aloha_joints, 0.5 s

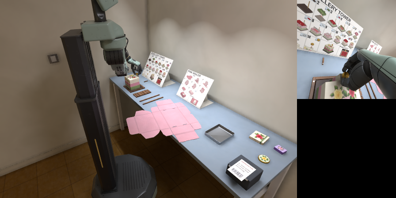R joints -88 51 56 -40 -110 85, 236 664 151, 1 -4 -100, 98 -19 2, 20, tips 19 36 149, 31 74 150, 8 75 151, -14 51 68. Torso joints 628. Base. Camera 137 -1033 824, 10 86 -50, 99 -15 -5
[-1.529, 0.892, 0.970, -0.702, -1.920, 1.477, 0.17, 0.019, 0.036, 0.149, 0.031, 0.074, 0.150, 0.008, 0.075, 0.151, -0.014, 0.051, 0.068, 0.628, 0.000, 0.000, 0.000]

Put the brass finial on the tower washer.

[-1.490, 0.656, 1.427, -0.569, -1.685, 0.794, 0.28, 0.020, 0.032, 0.149, 0.031, 0.081, 0.150, 0.008, 0.082, 0.150, -0.013, 0.049, 0.078, 0.628, 0.000, 0.000, 0.000]
